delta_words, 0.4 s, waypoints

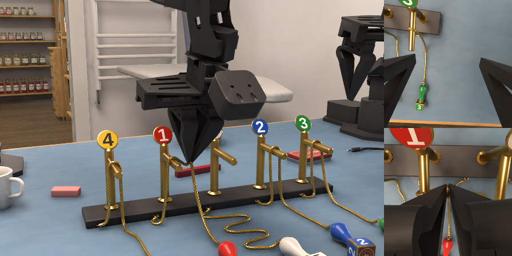R -1 160 548, -10 97 22, 91 0 41, 2. L 257 86 617, -10 97 22, 91 0 41, 66. Camera 249, 0 22 98, 100 0 0

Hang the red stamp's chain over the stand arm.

R right 1 down 3 away 3 close 2 L tipaway 0
